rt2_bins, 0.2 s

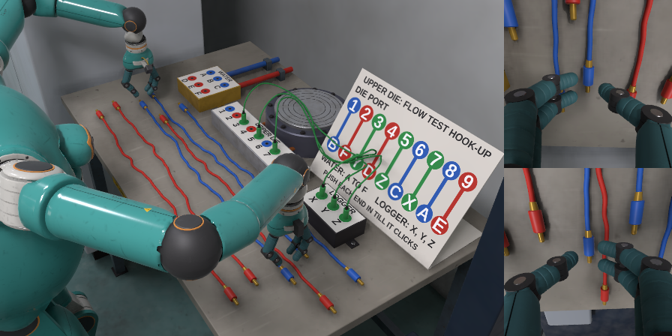R 460 -393 925, 1 0 -100, 100 1 1, 21, tips 0 -20 145, 12 19 146, -12 19 146. L 462 384 925, 0 6 -100, -100 2 0, 23, tips 0 20 145, 12 -19 147, -12 -19 147. Base. Camera -18 -1030 1830, 40 65 -64, 85 -53 0

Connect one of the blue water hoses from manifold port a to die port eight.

0 127 130 108 128 128 128 212 128 128 128 128 128 128 128 128 128 128 126 109 130 128 128 209 128 128 128 128 128 128 128 128 128 128 128 128
